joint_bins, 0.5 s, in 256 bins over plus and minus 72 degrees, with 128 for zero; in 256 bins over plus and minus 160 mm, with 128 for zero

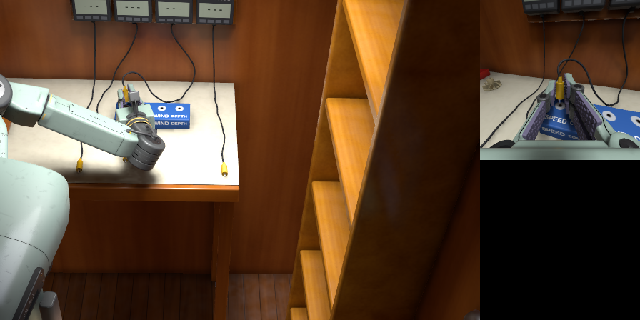R joints -26 112 113 113 155 100 -120, 858 -82 81, 90 43 -10, 43 -90 0, 13. Torso joints 573. Camera -551 -512 1206, 74 7 -67, 14 -99 6

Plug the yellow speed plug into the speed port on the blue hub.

129 126 130 126 131 127 127 0 128
